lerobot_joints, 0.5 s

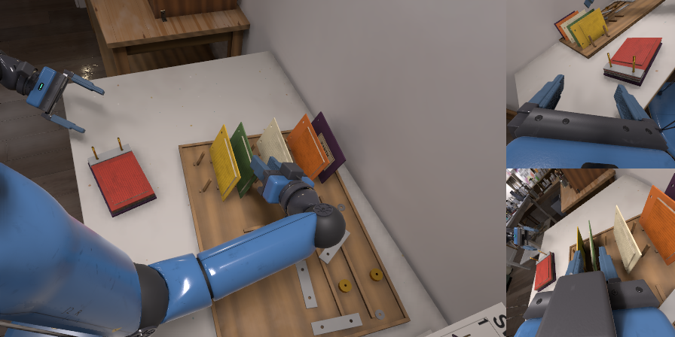R joints 36 6 86 67 -89 -66, 523 -283 132, 56 73 -39, 65 -68 -34, 32. L joints 24 3 80 67 -94 48, 471 163 83, 26 -89 -37, -87 -5 -50, 94. Torso joints 761. Base. Camera 71 -414 758, 55 19 -81, 46 -88 11
{"right_j1.pos": 35.9, "right_j2.pos": 5.9, "right_j3.pos": 85.7, "right_j4.pos": 66.8, "right_j5.pos": -89.1, "right_j6.pos": -66.2, "right_grip.pos": 34, "left_j1.pos": 23.7, "left_j2.pos": 2.6, "left_j3.pos": 79.8, "left_j4.pos": 67.5, "left_j5.pos": -93.9, "left_j6.pos": 48.0, "left_grip.pos": 100, "t1.pos": 761.1, "forward.pos": 0.0, "left.pos": 0.0, "turn_left.pos": 0.0}

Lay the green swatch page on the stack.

{"right_j1.pos": 34.0, "right_j2.pos": 5.4, "right_j3.pos": 83.1, "right_j4.pos": 66.7, "right_j5.pos": -86.1, "right_j6.pos": -68.3, "right_grip.pos": 25, "left_j1.pos": 23.8, "left_j2.pos": 2.6, "left_j3.pos": 79.8, "left_j4.pos": 67.5, "left_j5.pos": -93.9, "left_j6.pos": 47.9, "left_grip.pos": 100, "t1.pos": 761.1, "forward.pos": -0.1, "left.pos": 0.0, "turn_left.pos": 0.0}
